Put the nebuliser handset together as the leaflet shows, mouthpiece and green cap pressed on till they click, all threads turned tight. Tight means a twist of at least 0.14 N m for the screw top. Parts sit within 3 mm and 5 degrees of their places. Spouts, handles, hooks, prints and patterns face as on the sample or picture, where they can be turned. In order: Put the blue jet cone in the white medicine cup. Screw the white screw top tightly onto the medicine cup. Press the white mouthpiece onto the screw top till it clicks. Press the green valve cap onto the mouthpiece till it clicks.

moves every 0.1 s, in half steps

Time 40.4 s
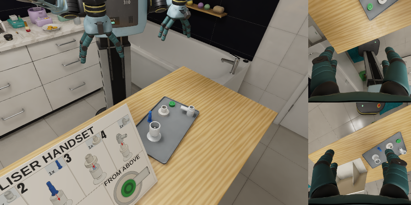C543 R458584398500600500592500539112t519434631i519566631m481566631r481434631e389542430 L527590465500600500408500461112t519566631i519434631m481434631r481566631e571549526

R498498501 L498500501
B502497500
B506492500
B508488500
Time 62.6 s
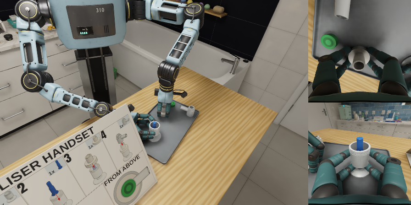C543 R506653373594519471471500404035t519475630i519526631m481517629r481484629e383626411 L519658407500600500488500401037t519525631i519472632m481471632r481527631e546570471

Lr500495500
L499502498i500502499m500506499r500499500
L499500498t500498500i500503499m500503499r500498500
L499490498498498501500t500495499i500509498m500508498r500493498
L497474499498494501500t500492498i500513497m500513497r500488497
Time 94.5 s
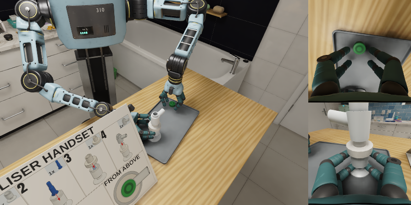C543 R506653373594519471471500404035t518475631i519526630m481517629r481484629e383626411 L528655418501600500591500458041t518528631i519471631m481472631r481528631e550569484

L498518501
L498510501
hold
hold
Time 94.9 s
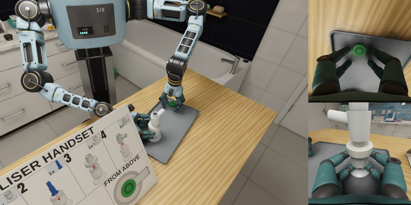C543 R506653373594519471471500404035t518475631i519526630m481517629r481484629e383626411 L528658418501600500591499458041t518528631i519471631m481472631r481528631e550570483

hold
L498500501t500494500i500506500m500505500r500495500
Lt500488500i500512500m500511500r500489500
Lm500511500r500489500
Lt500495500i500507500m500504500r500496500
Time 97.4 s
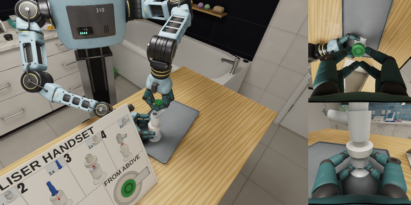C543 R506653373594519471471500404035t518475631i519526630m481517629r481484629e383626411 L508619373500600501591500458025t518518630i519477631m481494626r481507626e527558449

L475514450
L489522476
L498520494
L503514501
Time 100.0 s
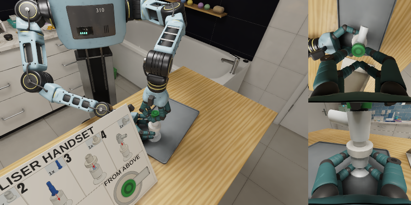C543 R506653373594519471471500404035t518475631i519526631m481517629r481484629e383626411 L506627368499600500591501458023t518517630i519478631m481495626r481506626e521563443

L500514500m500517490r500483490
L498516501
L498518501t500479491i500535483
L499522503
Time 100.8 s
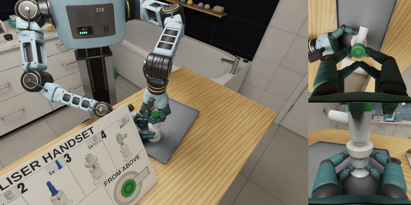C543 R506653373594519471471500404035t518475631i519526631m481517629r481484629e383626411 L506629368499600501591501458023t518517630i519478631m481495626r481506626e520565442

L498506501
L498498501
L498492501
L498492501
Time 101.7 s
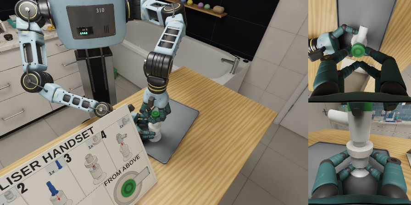C543 R506653373594519471471500404035t518475630i519526631m481517629r481484629e383626411 L506628368499600500591501458023t519517630i519477631m481495626r481506626e521564443

Rt500509498i500486496m500494498r500505499 Lt500489496i500519493m500509495r500491495
R497500502t500499500i500499500m500501500r500501500 L499498503t500501500i500501500m500501500r500501500
Rt500498500i500502500m500502500r500498500 L499496503t500502500i500498500m500498500r500502500
R498498501t500496500i500504500m500504500r500496500 Lt500504500i500496500m500496500r500504500
R498498501t500490500i500510500m500515501r500484501 Lt500510500i500491499m500484502r500514502
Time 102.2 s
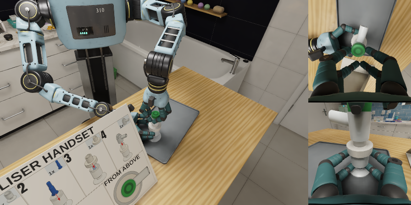C543 R506653373594519471471500404040t519472631i519529631m481519629r481482629e383626411 L506628368499600500591501458029t519520630i519474632m481493627r481508627e521564443

Rt500485500i500515500m500524501r500475501 L498500504t500521500i500482499m500474504r500525504
Rt500490500i500509500m500519501r500479501 Lt500516501i500488500m500475504r500524504
Rm500510501r500489501 L498498504i500495500m500482502r500518502
R493496504 L498486501m500490501r500510501
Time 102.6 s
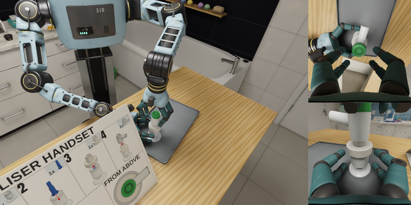C543 R506653373594519471471500404064t519460631i519540631m481540631r481460631e383626411 L506628368499600500591501458061t519538631i519461631m481468631r481532631e521564443

R483494506 L499470503
R467490512 L498444508m500497500r500503500
R453482516 L500424519
R441464519 L501418538e520450527
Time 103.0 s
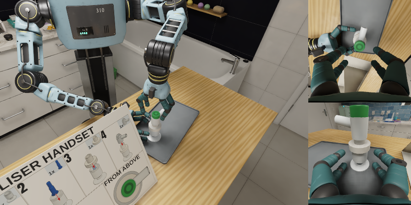C543 R500651374594519471470500404064t519460631i519540631m481540631r481459631e377627411 L506618369499600500591501458060t519538631i519462631m481463631r481538631e522560444

R433448522 L502424551e530454535
R438436521 L505444552e530464535
R445436519 L503462541
R461450513 L504480524
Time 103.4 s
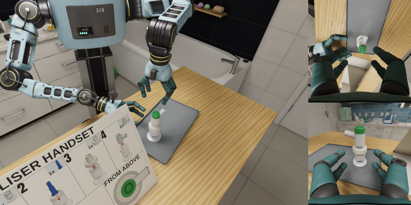C543 R490641378594519471470500404064t519460631i519540631m481540631r481459631e364623408 L507608377499600500591500458060t519538631i519462631m481462631r481538631e527552451

R472466508
R484482505 L499498503
hold
R499496503
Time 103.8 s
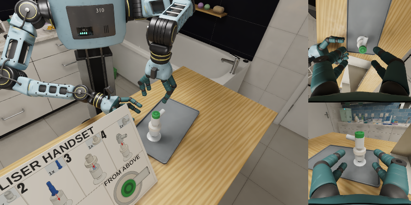C543 R487638379594519471471500404064t519460631i519540631m481540631r481459631e360621407 L507608378499600500591501458060t519538631i519462631m481462631r481538631e528552452

hold
hold
hold
hold
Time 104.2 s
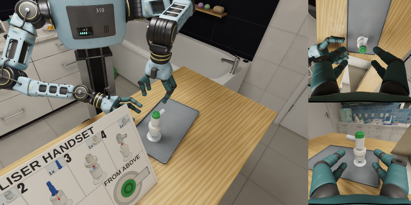C543 R487637379594519471471500404064t519460631i519540631m481540631r481459631e360621407 L507608378499600500591501458060t519538631i519462631m481462631r481538631e528552452

hold
hold
hold
hold
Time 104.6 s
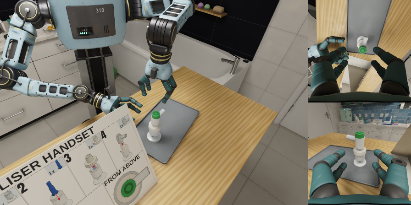C543 R487637379594519471471500404064t519460631i519540631m481540631r481459631e360621407 L507608378499600500591501458060t519538631i519462631m481462631r481538631e528552452

done
